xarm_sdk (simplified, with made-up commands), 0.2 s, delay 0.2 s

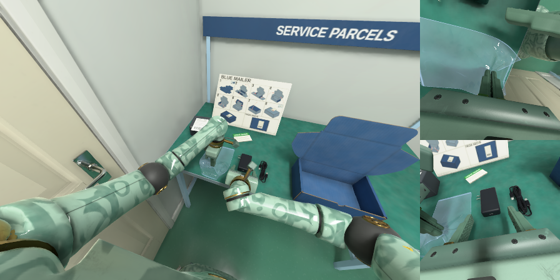R 509 -24 61, 85 -7 -53, -8 -100 0, 77. L 526 117 39, -14 3 -99, -99 8 14, 2. Base. Head 16 45. Camera 140 22 588, 68 20 -70, 28 -96 0
right.set_servo_cartesian([508.8, -24.3, 61.1, 179.9, -58.3, -4.7])
right.set_gripper_position(592)
left.set_servo_cartesian([525.8, 117.4, 39.3, 172.1, 1.1, -94.5])
left.set_gripper_position(12)
base.move(0.0, 0.0, 0.0)
head.move(16.0, 44.7)

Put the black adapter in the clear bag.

right.set_servo_cartesian([542.4, -27.7, 23.7, 179.4, -57.9, -4.7])
right.set_gripper_position(523)
left.set_servo_cartesian([525.8, 117.5, 39.1, 172.1, 1.1, -94.5])
left.set_gripper_position(0)
base.move(0.0, -0.1, 0.0)
head.move(15.9, 44.7)
